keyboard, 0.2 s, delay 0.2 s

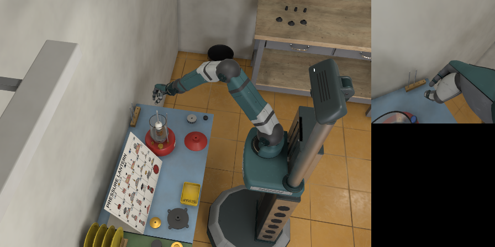R -168 1495 1222, -37 91 -18, -42 0 91, 6, tips 15 32 124, 16 62 126, 6 44 74. Base. Camera 1763, 0 81 58, 100 0 0

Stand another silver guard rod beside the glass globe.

> a34 f21 w19 q1 l1
